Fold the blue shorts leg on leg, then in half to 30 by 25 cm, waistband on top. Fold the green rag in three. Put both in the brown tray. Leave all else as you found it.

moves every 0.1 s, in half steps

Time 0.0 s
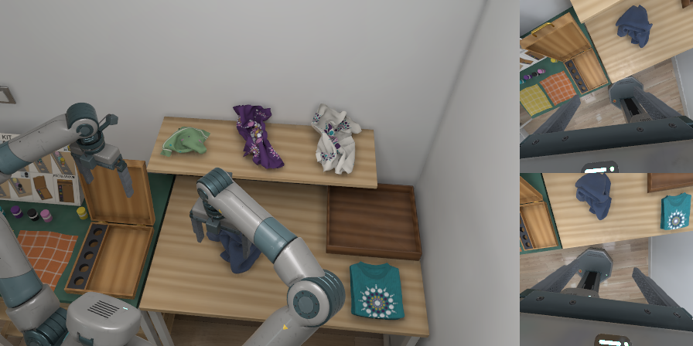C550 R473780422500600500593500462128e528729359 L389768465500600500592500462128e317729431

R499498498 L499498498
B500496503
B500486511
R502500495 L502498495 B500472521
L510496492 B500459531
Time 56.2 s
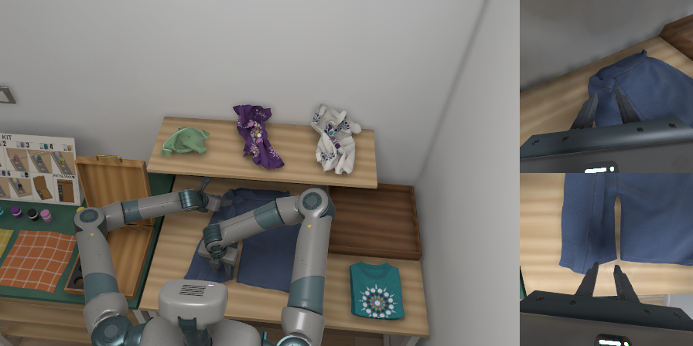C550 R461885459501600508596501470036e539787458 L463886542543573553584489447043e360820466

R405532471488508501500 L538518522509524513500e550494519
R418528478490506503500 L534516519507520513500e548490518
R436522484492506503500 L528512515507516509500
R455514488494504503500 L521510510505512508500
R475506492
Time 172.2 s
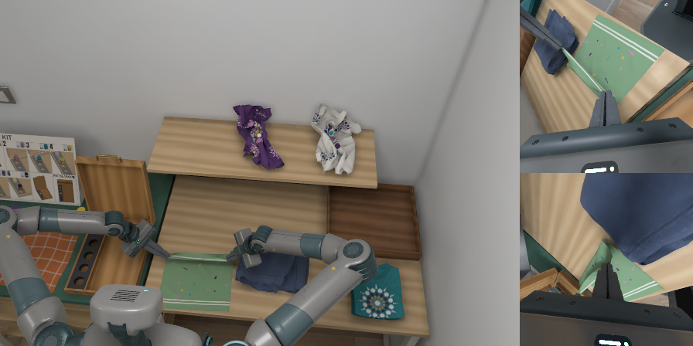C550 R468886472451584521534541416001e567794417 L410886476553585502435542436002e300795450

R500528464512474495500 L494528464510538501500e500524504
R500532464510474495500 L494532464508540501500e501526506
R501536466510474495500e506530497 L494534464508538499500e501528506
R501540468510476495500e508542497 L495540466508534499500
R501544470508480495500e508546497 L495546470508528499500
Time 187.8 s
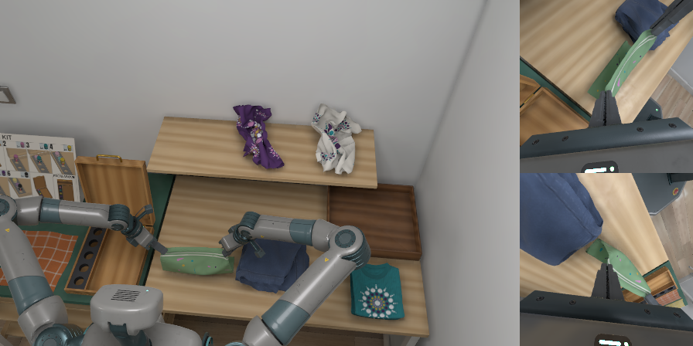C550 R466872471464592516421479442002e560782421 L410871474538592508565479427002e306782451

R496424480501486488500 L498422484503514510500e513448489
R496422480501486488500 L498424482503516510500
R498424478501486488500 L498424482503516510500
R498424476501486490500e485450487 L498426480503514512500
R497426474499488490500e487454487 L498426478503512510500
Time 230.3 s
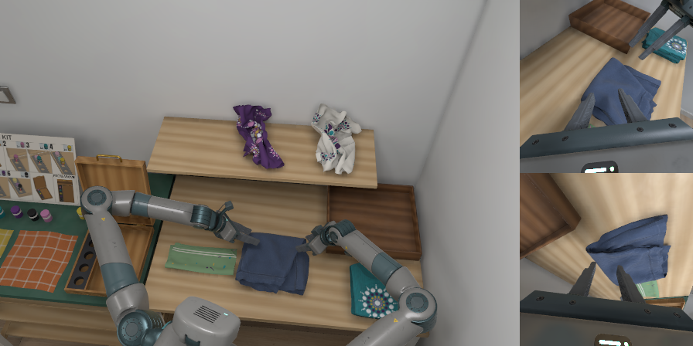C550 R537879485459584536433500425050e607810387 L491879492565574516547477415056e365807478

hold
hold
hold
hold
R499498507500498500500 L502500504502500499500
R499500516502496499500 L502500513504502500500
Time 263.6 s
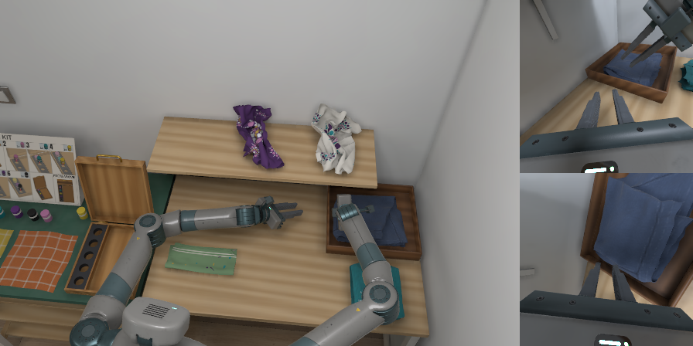C550 R572879524504575566505566425028e580818396 L531879524576547546552500414029e396847477

B447533527
B452530525
B459527522
B466522518
B475516514
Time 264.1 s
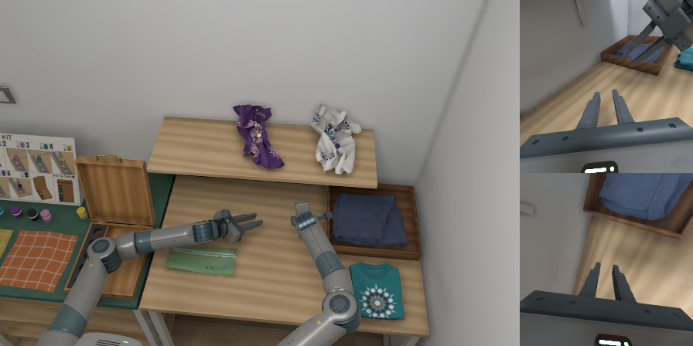C550 R534879516499575566511566425028e554818389 L493879512571547552559500419029e364848453

B484510509
hold
hold
hold
hold
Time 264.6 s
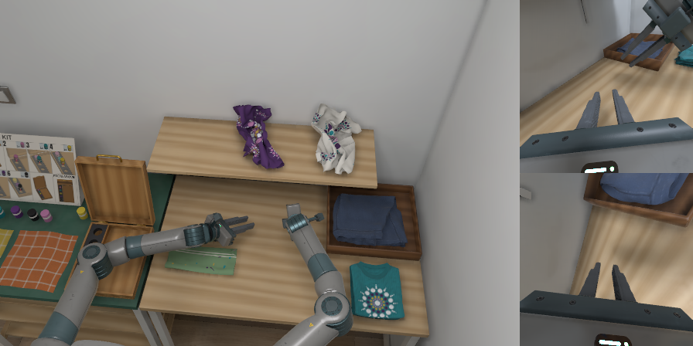C550 R528880515497575566512565425028e550818388 L488880510570547553560500420029e359848449

hold
hold
hold
hold
hold
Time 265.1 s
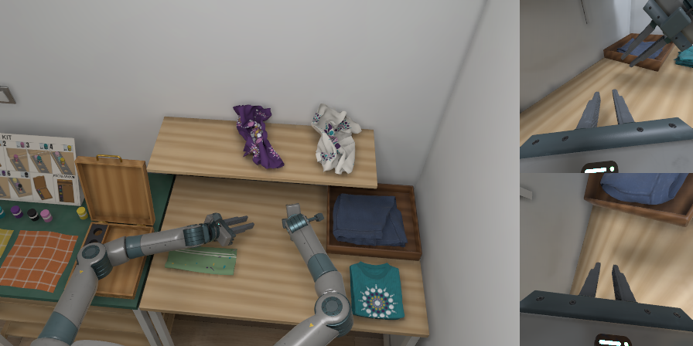C550 R528879515497575566512566425028e550818388 L488879510570547553560500420029e358847449

hold
R495496497500500500503 L495496497
R484498488498502502500 L483498493498502502500
R470498478495504505500 L468500489497504505503
R450500465489506508500 L446500480495506507500
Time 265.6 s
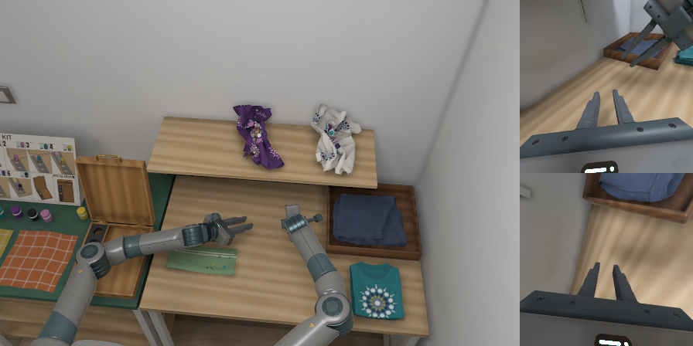C550 R526879514497576565511565425031e550817387 L486879509570548552560500420032e356847450

R434502455483508511503 L429502474493508509500
R422506451482508513500 L417506472494510511500
R417508450480510513500 L413508473492510513504
R416510452480510515500 L411510473492510513500e427464501
R414510455480510515504 L411508475490510514500
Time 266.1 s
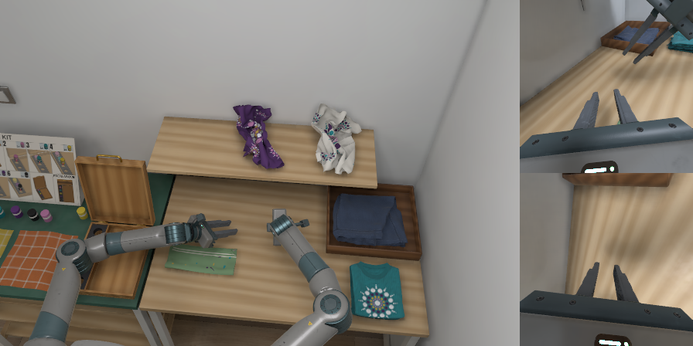C550 R511881504494583555500555417034e548814389 L469881504569556545555501416036e341842450

R413512459478510516500 L410512477490512516500
R412512465478510516500e469492535 L410512479490512516504
R411514473476510518500e462492542 L408516484490512514500
R410516479474510518500 L409516488490512514500
R412518483473510520500 L412518491490514512500
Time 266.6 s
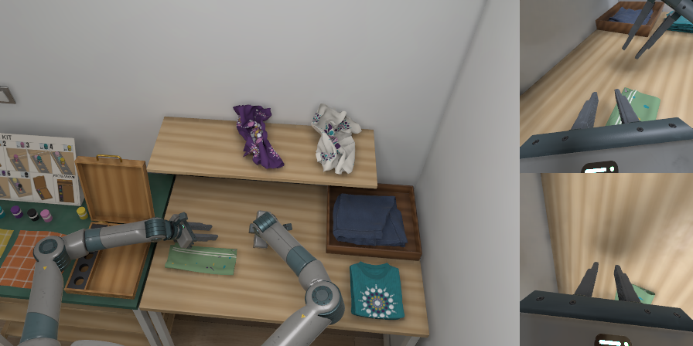C550 R493884498487590542487540409038e542812395 L451884501566566536548500412040e325836449

R413522485469510521500 L416520491490514512500
R413526487469510523500 L416524493490514512500
R413530489467510523500 L418528492490514512500
R413534489467510523500 L418532494489514510500
R416534493467510523500 L420534496489514510500e459514486
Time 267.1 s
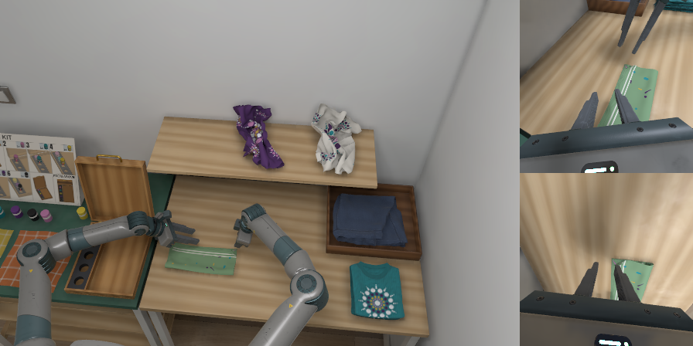C550 R475890495474594522476515404038e532816406 L433890500563573524538497408040e313836446

R422532494471510521500 L429532497491514509500
R432528494474508518500 L437528498491512509500
R449522496482506513500 L453522497493508507500
R463516496487504510500 L467516497495506505500
R479508497 L482508499
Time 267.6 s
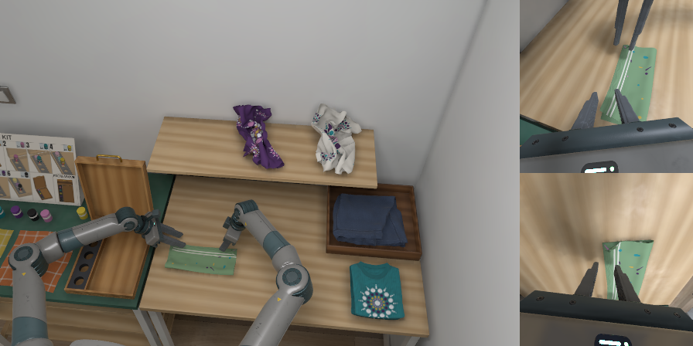C550 R461896495464593507470495405038e523823414 L420896500561578515531493405040e308839444

R491504497496502503500
L498500498
R500498498
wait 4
R502498498 L502496498
hold
hold
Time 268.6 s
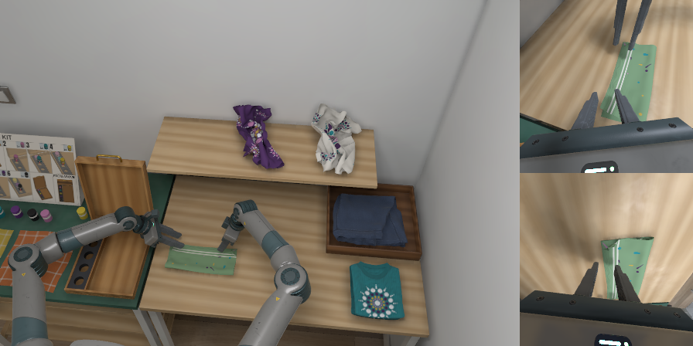C550 R460897495463593505469493405038e522824414 L420896500561578514531493405040e307839444

R502500498
hold
hold
hold
R500502498 L504504497500500500503
R499508496 L508510497500500500505
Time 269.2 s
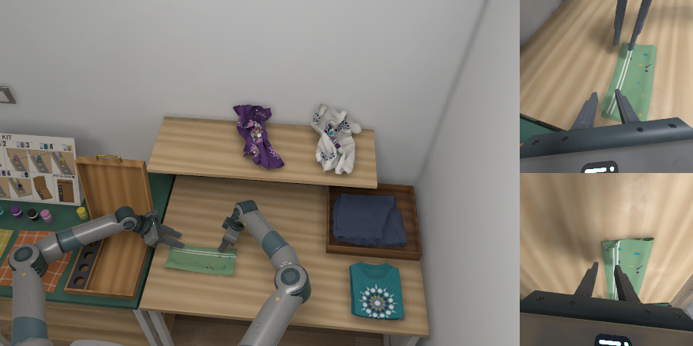C550 R460897495463593505469493405038e522824414 L420897499561578514531493405045e307839444

R499518496 L509520495
R499526496 L509526495
R501528496 L507528495
R499526496 L504526497
R500520498 L500520498
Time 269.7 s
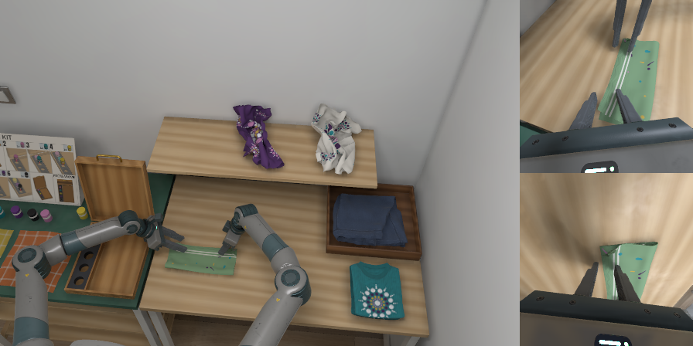C550 R461903494463593505469493405038e523827414 L422902499561578513531493405045e309842444

R500514498 L500514498
hold
hold
R499502496500500500496 L499502496500500500494
R499502494500500500490 L501502494500500500487
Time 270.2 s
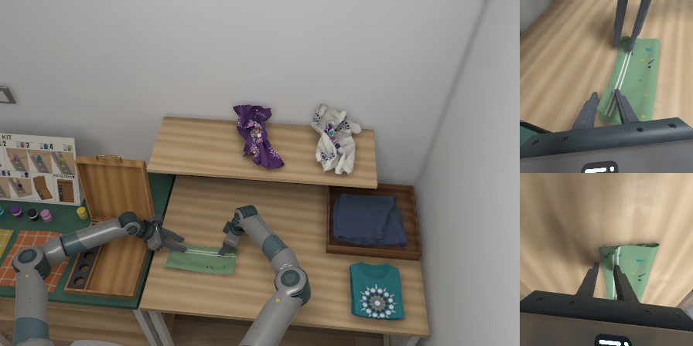C550 R460904494463593506469493405029e523828414 L421903499561578514531493405033e309843444

R497502492 L502502490
R498502490500500500490 L502502490500500500490
R497500490 L504500489500500500490
R498502490500500500494 L502502490500500502493e509494505
R498502490e498494500 L502500490
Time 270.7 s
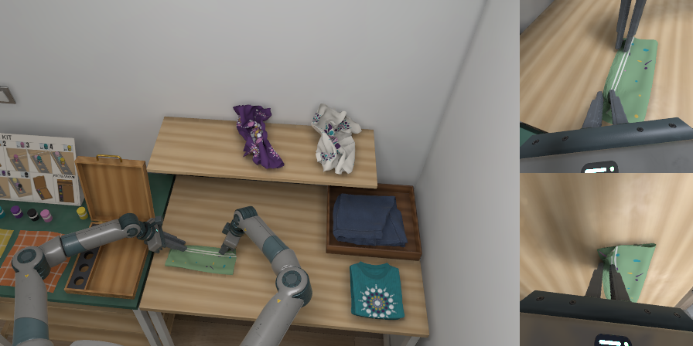C550 R460904493462592506469493405015e524828414 L422903497561578514531494405016e308843444

R498502490500500500493e498494500 L502500490498500502492
R498502490e496496503 L502502490498500500500
R498502490500500500497e498502502 L502502490498500500497
R498502490e498504502
R499502492500500500504e497506505 L500502490500500500504
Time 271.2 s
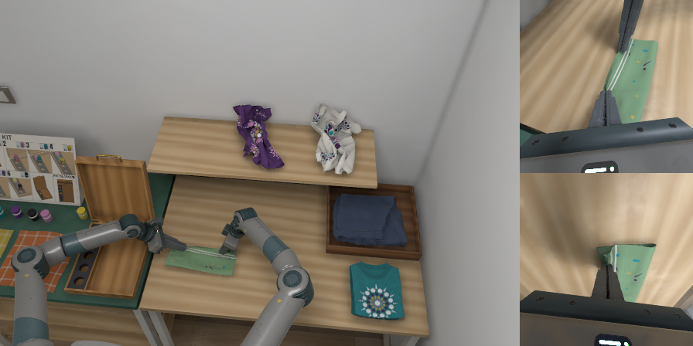C550 R460904492462592506469494405002e524826413 L423903496561578514531493405002e308842444

Re497510505
hold
hold
R499502496500500498495 L502502498500500502495
hold
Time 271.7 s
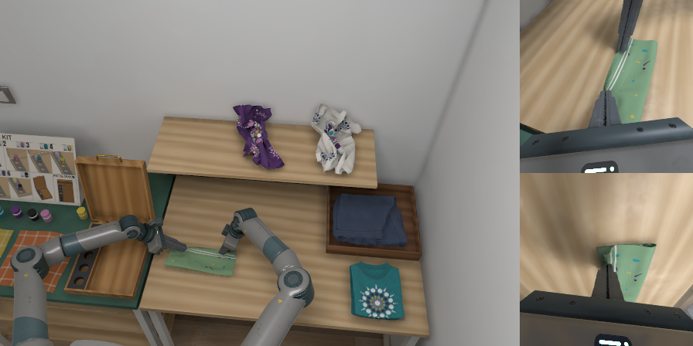C550 R460904491462592506469494405002e525827413 L423903496561578514531493405002e308842444

hold
R499502496498500500500
hold
hold
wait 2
R500500500500500500510 L498500500500500500510
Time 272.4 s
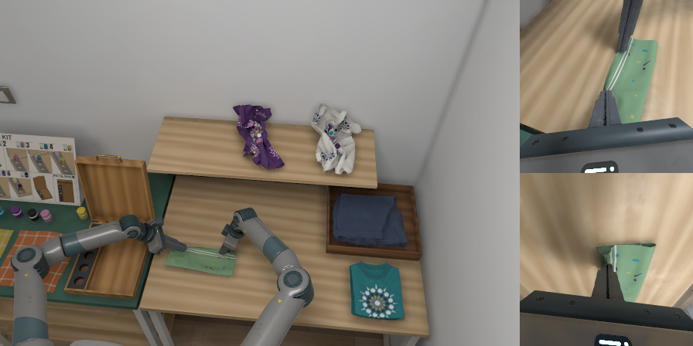C550 R460904491462592506469493405002e525827413 L423903496560578514531493405002e308841444

R501498504500500500520 L497498505500500500523
R501496506 L497498507
R501492508500500500510 L497494509500500500511
R503490508 L497492509
R503486508500500500506 L497488509500500500504
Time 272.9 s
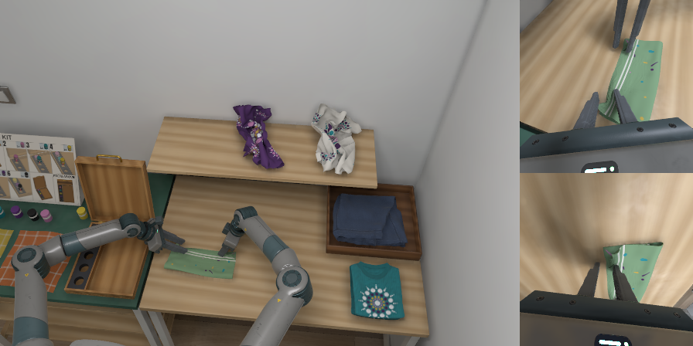C550 R460903493462592506469493405032e524827414 L422903497560578514531493405036e309842444

R503478506 L497480507
R501472504502498500500 L498474502
R499474492503496495500 L497472492502502502500
R499478478507494491500 L495476481507502505500
R498480460510490486500 L493476465511504508500
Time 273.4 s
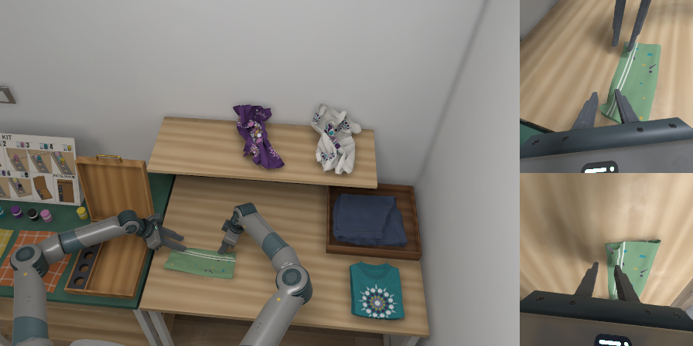C550 R460899493464593506470495405038e524824413 L421899497560579515530495405040e308839444

R496478446513484482503 L493476453516506512500
R497482438515482477500 L491478443518508513500
R496486434515482477500 L489482439518508513500e485468494
R494492432511484480500e515460479 L488490437516506512500e485472494
R496496432510486484500e515466479 L490496437511506508500e485480494
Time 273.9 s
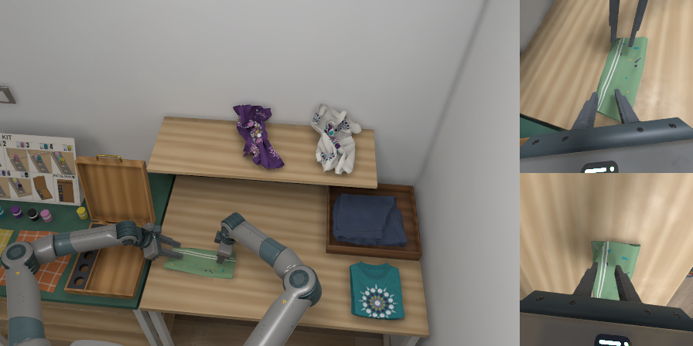C550 R459896481477596513482509402041e529815408 L419895486553582522526509404040e304832442

R495500438 L493500438
R496502446 L494504446
R498506458 L495504456
R497504470 L497506468
R497502482
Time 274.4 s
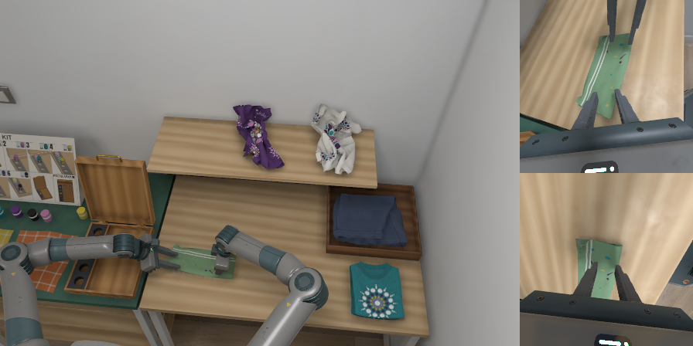C550 R459897470480597515486512402041e533812404 L418896476552582523524512404040e301831441

hold
R499498496 L499498496
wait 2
R499500492500498498500 L499500496
R498502486502496498500 L499502494500500500503
R497508478502492498500 L498508490
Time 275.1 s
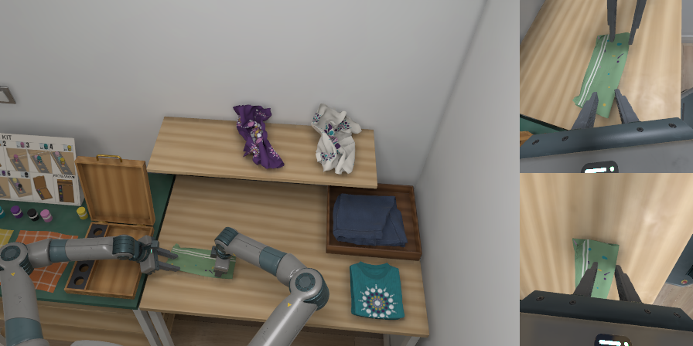C550 R458897469481597514487512402041e533811404 L418896475552582523524512404040e300832441

R498512476502488500503 L498512490500500500504
R498520476502486500500 L498520490
R499524482502486498500 L499524492
R498526488 L499526494
R499524494 L499524496
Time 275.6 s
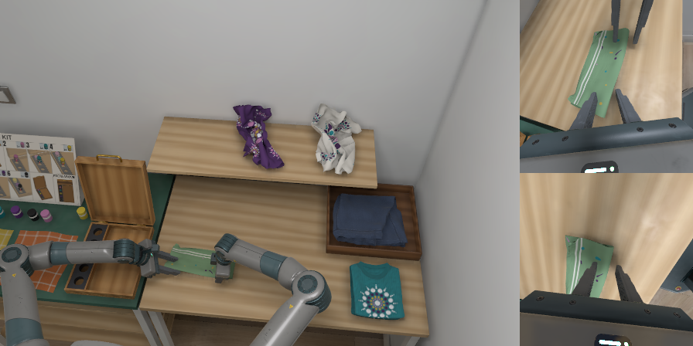C550 R458901465481597514496513401044e535814403 L418900473552582523524512404044e300834441

R498520498 L500518498
R500514498 L500512498
L500506498
hold
hold
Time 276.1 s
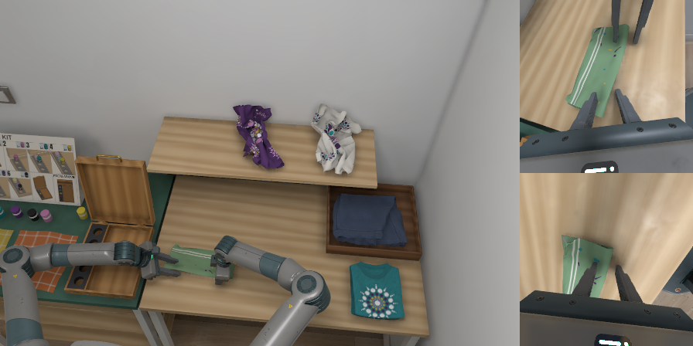C550 R458904465481597514496513401043e534815404 L418903473552582523524512404044e300836441

R500502500502500500495 L498502500500500502494
R500502502502500500488 L498502502500500502488
R501502506
R501502506500500500493 L499500506502500500490
R501502508 L499500506502500500490
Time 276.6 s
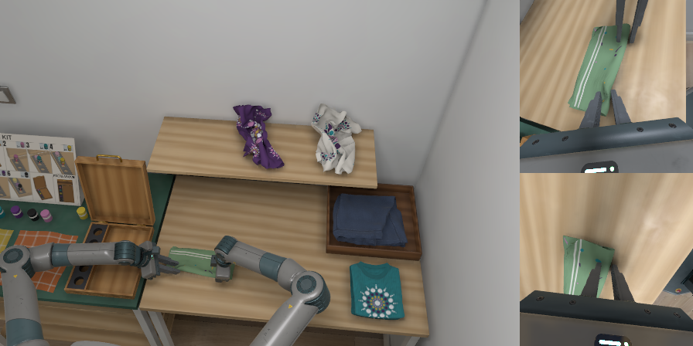C550 R458904465481597514496513401025e534815404 L418903474552582523524512404022e300836441

R499500506500500500492 L499500506500500500494
R499500508 L499500506
R499500504502500502491 L499500506500500500490
R501500504502500500491 L499500506502498500490
R501500504500500500497 L499498506502498500490
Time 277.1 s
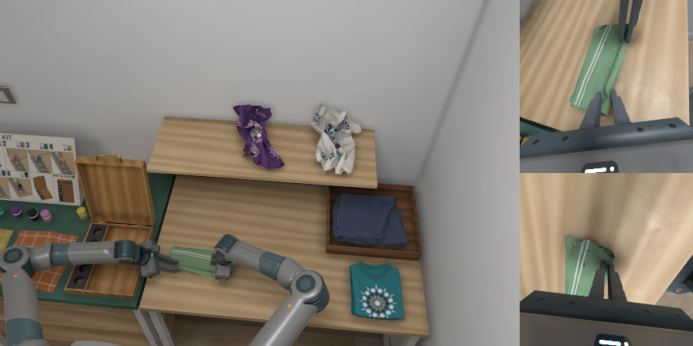C550 R458904467481597514496514401008e534816404 L417903475552582523524512404013e300836441

R501500506500500500500 L499498504500500500493
R501500506500500500505 L497500505500500500500
hold
R502500500
R502500498500500500497
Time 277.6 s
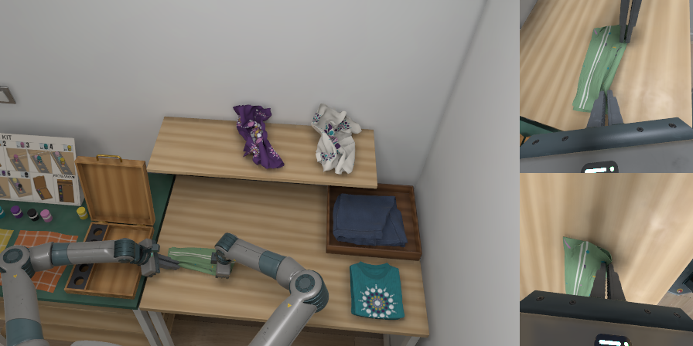C550 R458904468481597514496514401005e533816405 L417903476552582523524512404006e300836441

hold
hold
hold
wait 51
R500494498500500500510
R500490498500498500518
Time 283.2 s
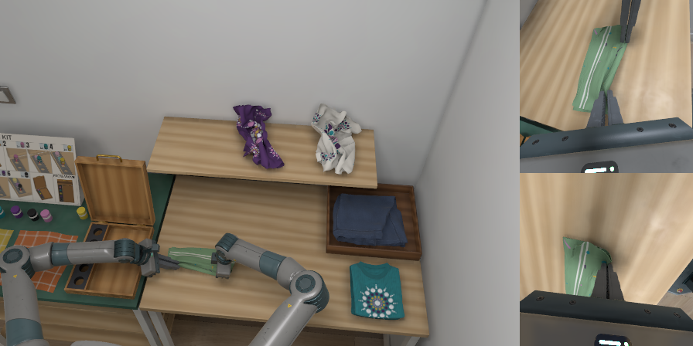C550 R458904468480597514496514401004e534816404 L417903476553582523524512404006e300836440

R502484498498490498500
R501480496495478497509e489490508
R503478495493470497500
R505480495493466497508
R510484497493464497500
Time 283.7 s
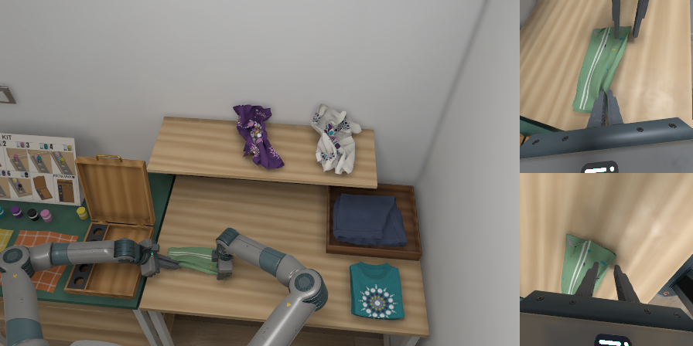C550 R459901467480598508511510401037e533815405 L417903476552582523524512404006e300836440

R512486496493464495506
R514490496493468495500
R512492496493472497503
R510496498496478499500
R508498499496484499500
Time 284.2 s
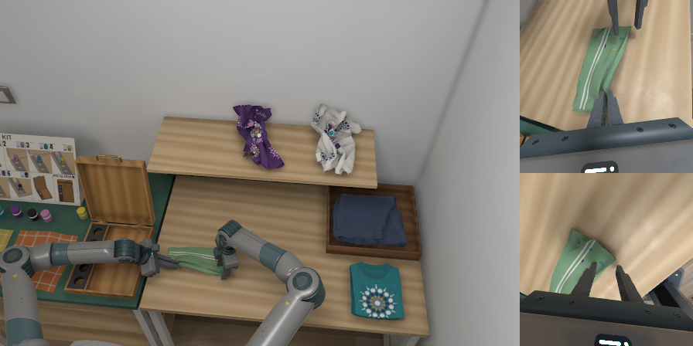C550 R461899467482598499534506406046e531815407 L417903476552582523524512404006e300836440

hold
hold
hold
hold
R502502500
R502508500
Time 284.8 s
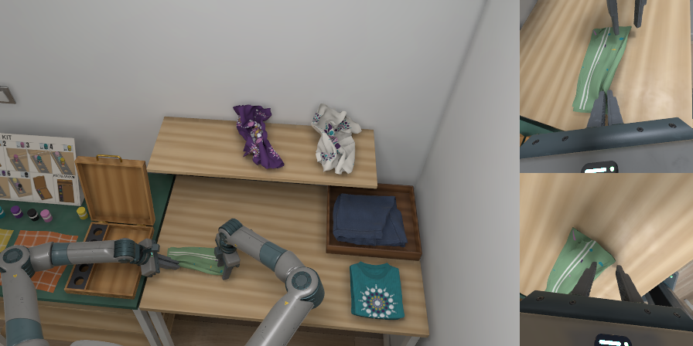C550 R462899467482598497537504407046e531816407 L417903476552582523524512404006e300836440

R504518501
R504524501
R502524502
R500522500
R500518500
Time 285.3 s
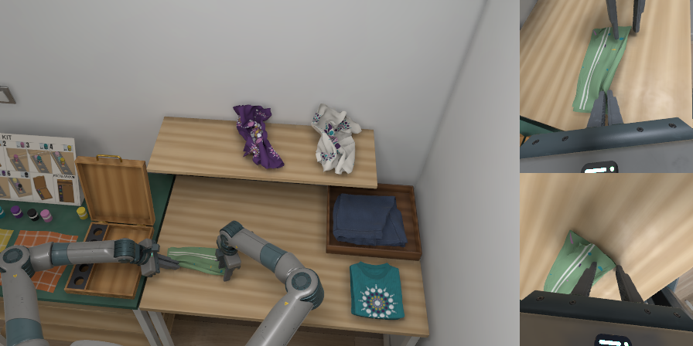C550 R463903467482598497537504407046e531818408 L417903476552582523524512404006e300836440

R500512498
R500506498
hold
hold
R500504500500500500495
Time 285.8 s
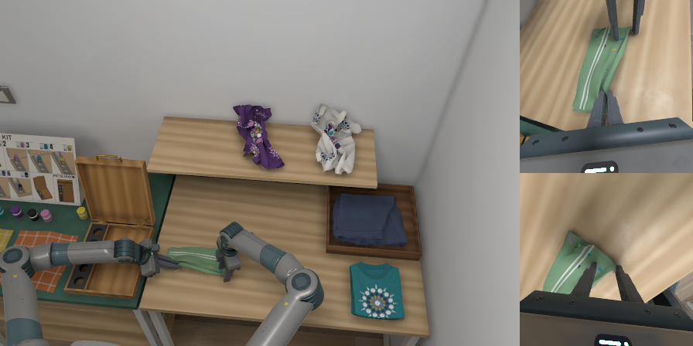C550 R463905467482598498537505407045e531819408 L417903476552582524524512404006e300836440

R498504500500500500488
R498506500
R500506500498500500492
R498506500
R500506500498500500493
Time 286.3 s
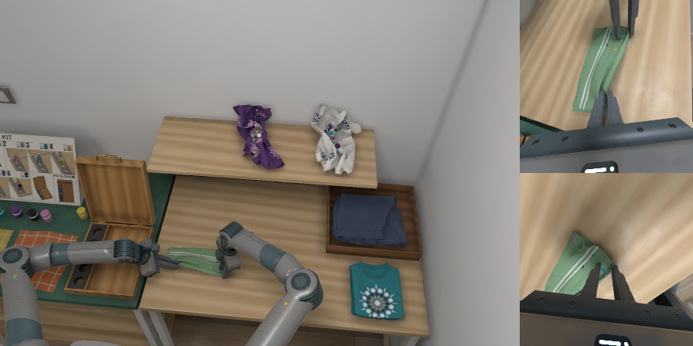C550 R462904468482598498537505407021e530819408 L417903476552582524524512404006e300836440

R500506500
R500506500500500498492
hold
R500506500498500498493
R498506500
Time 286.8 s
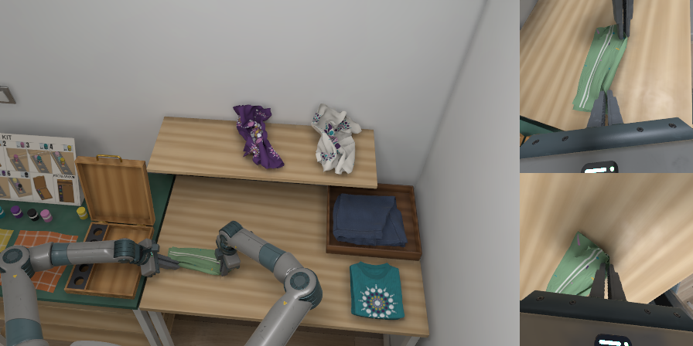C550 R462904469482598498537505407007e530819408 L417903476552582524524512404006e300836440

hold
R498506502
hold
hold
hold
hold
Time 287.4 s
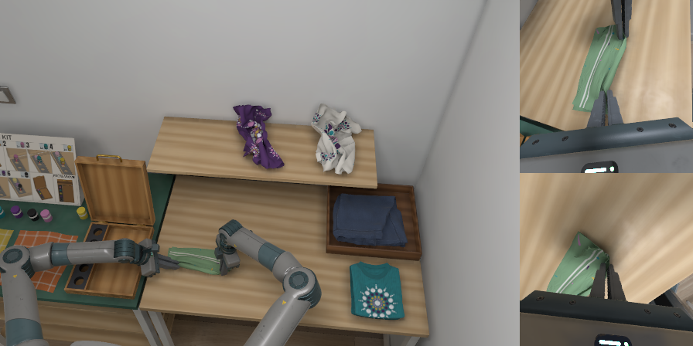C550 R462904470482598497537504407006e529819409 L417903476552582524524512404006e300836440

R500496502506500499500 L500490500498498498500
R501484504510500498500e501482496 L501480504495496497500
R503464508517500495490 L503462508491494491500
R503444510521500493500 L503448510488492488490e494480499
R504434512525500492500 L505438509488492486500
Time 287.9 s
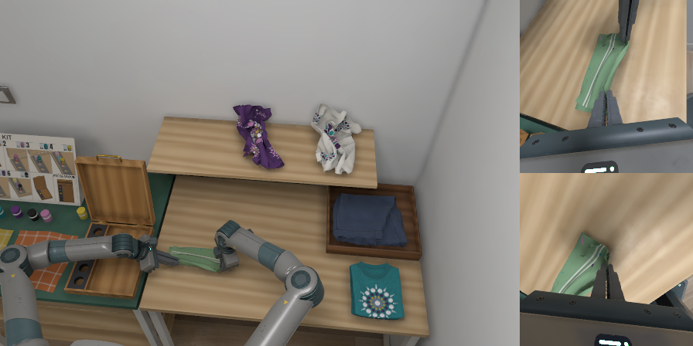C550 R462898471485599507537512408003e530815407 L417897478556580521528506404004e299835440

R504432514523500492500 L505436509490490485500
R506432515521498495500 L507436509494490487500
R509432517517496495500 L510436511500490488500
R513434516516494498500 L514436510502490490500
R517434516516494498500 L515438508504488489500
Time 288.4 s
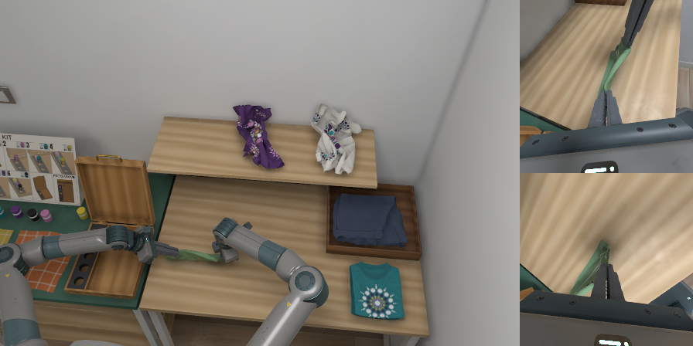C550 R464885475488597521540524411003e532807403 L419884480561576523535500406004e297830439

R523436515516494498500 L519438507504488489500
R525438516516494496500 L523440507504488489500
R529440518516492496500e513476478 L529442504504488487500e513482506
R535444519517492495500 L535444503506486487500
R543450518517492495500 L540450500506486487500
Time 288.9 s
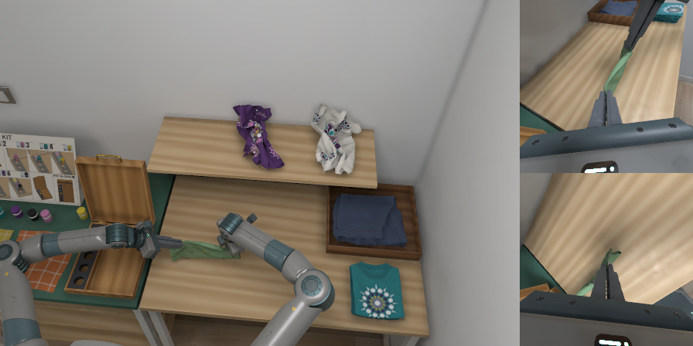C550 R470872479490594532545533417003e536801398 L425872482565570531544500410004e299826440

R549456515517492495500 L548454497508488487500
R555462514516492496500 L554462496508488487500
R559466513516492496500 L558466493508488487500
R560470511513494494500 L560470493506490489500
R560474509513494494500 L561474491506490489500
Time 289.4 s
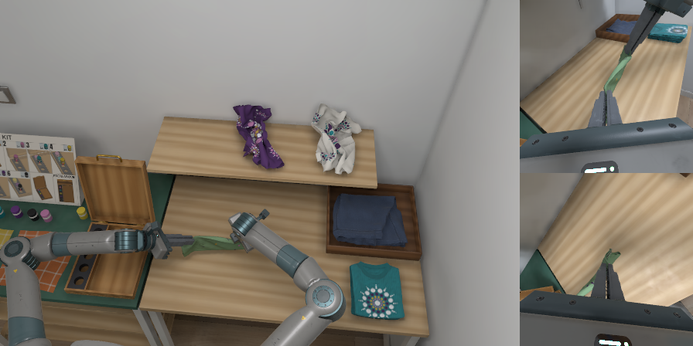C550 R482865482491591541551540424003e543801390 L437864481567562540551500414004e306827443

R562478507511494494500 L561478491506490489500
R561482505512494496500 L563482488507490491500e560510521
R563484504512496496500 L563484490507492491500
R561486505512496496500 L563486488505492491500
R555490504510496497500 L557490487505494491500
